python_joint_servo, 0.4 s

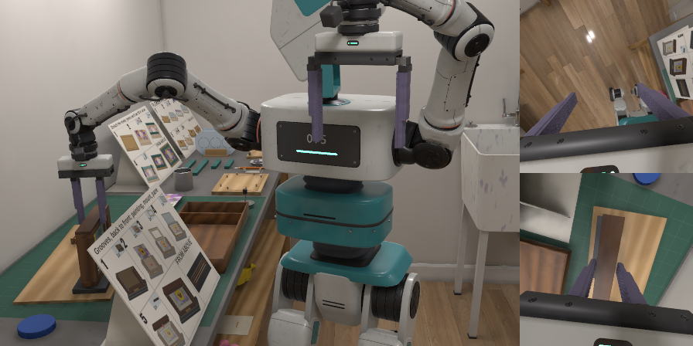R joints 125 5 108 103 57 64 57, 300 -567 169, 0 0 -100, 47 -88 0, 43. L joints 150 17 -134 58 -34 108 -153, 466 203 479, 0 0 -100, 0 -100 0, 128. Torso joints 350. Base. Camera 1379 509 704, -85 -45 -28, -46 89 -4
right.servo_j([2.189, 0.095, 1.892, 1.791, 0.992, 1.125, 1.000])
right.gripper.move(0.043)
left.servo_j([2.626, 0.299, -2.335, 1.006, -0.597, 1.889, -2.678])
left.gripper.move(0.128)
torso.move(0.350)
base.move(0.000, 0.000, 0.000)

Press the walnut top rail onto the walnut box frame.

right.servo_j([2.191, 0.094, 1.888, 1.784, 0.986, 1.134, 1.007])
right.gripper.move(0.065)
left.servo_j([2.627, 0.301, -2.335, 1.010, -0.597, 1.887, -2.677])
